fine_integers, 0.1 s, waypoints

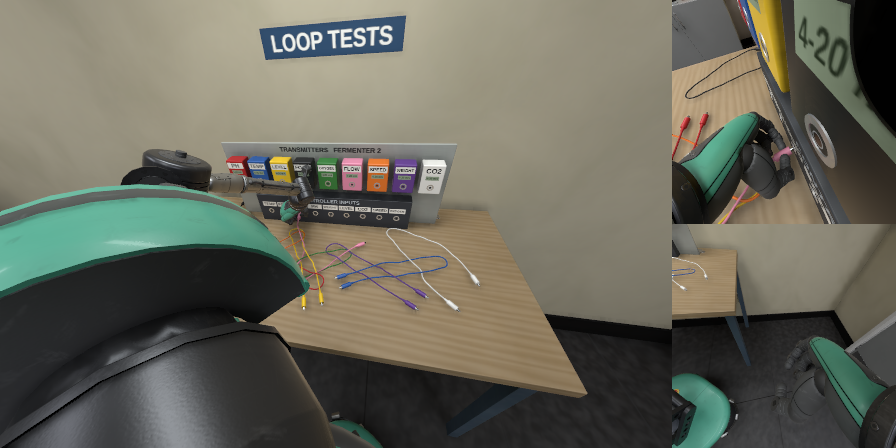R 343 -434 177, -23 39 -89, 97 18 -17, 12, tips 17 28 106, 18 66 108, 6 43 74, -10 40 66, -21 39 60. L 379 709 36, 43 16 -89, 62 -77 16, 1, tips 18 -35 106, 18 -56 108, 6 -45 62, -10 -43 55, -22 -42 50. Base. Head 52 37. Camera 87 68 559, 45 63 -64, 78 -62 -6
34275,-43405,17750,-17666,-20350,-2043,1185,1748,2793,10632,1758,6612,10751,616,4345,7421,-970,4023,6622,-2124,3925,5985,37943,70852,3641,-28611,-10691,-7345,70,1784,-3506,10592,1850,-5627,10799,643,-4526,6241,-997,-4314,5531,-2186,-4175,5050,0,0,0,9000,6444

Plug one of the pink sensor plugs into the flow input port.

34303,-43378,17757,-17667,-20349,-2036,1149,1740,2828,10597,1748,6623,10755,614,4337,7422,-971,4022,6630,-2063,3952,5880,38585,71209,3954,-28456,-10642,-7636,0,2068,-5190,9594,2242,-4030,9702,644,-4447,6294,-1047,-4301,5564,-2145,-4177,5060,-59,8,4,8947,6442
